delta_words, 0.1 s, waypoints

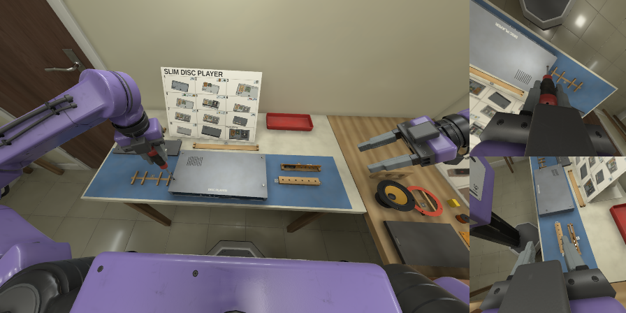R 344 330 227, -70 71 5, 7 0 100, 55. L -230 383 263, 0 100 0, -95 0 -31, 30. Base. Head 2 55. Camera 588, 0 82 57, 100 0 0

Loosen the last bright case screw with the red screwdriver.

R left 1 tipaway 0 L left 3 down 3 away 1 cw 55 close 30 B500500500 E499500
